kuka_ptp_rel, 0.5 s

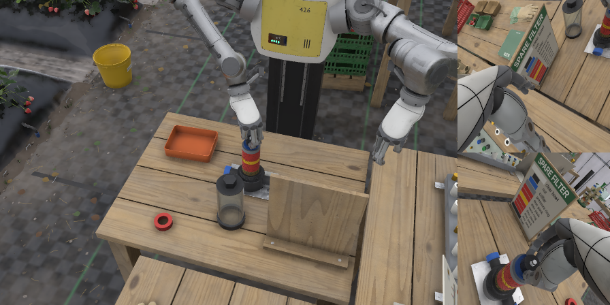R joints 125 44 -125 112 -106 23 -111, 549 -27 213, 0 -1 -100, 79 61 -1, 24, tips 15 30 134, 26 70 136, 6 70 135, -11 47 60. L joints 64 71 -32 107 92 -103 19, 592 363 350, -33 22 -92, -80 44 40, 104, tips 9 10 133, 26 -112 135, 6 -113 135, -11 -43 72. Torso joints 718. Base. Camera 1483 215 1186, -65 -22 -73, -30 95 -2

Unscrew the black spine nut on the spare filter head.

R: PTP_REL {A1 -0.85, A2 1.17, A3 -2.30, A4 -1.91, A5 10.19, A6 -6.06, A7 -17.57}
R: GRIP(9.4)
R: SET_thumb({thumb_x 0.1, thumb_y -1.1, thumb_z -0.1})
L: PTP_REL {A1 -0.06, A2 -0.08, A3 -0.08, A4 0.00, A5 -0.11, A6 0.07, A7 0.01}
SET_torso({t1 1.0})
